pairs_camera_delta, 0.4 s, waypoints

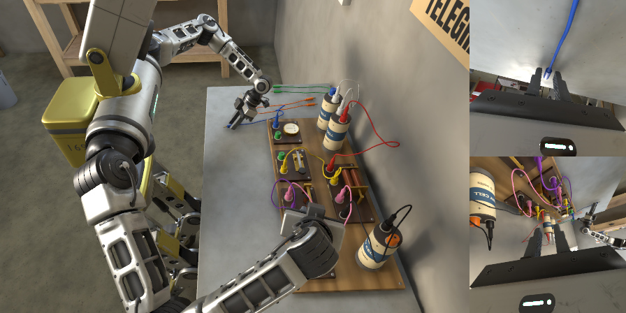R 170 128 664, 24 -10 97, -95 -22 21, 24. L -8 -132 1218, -55 64 54, 22 73 -65, 24. Base. Camera 845, -2 -66 -75

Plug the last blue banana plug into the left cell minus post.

R: position x=+0 y=+0 z=+0 | L: position x=+0 y=+1 z=+0 rotation rx=-0.4 ry=+0.2 rz=+0.2 grip=-24 | base forward=+0 left=+0 turn_left=+0.0
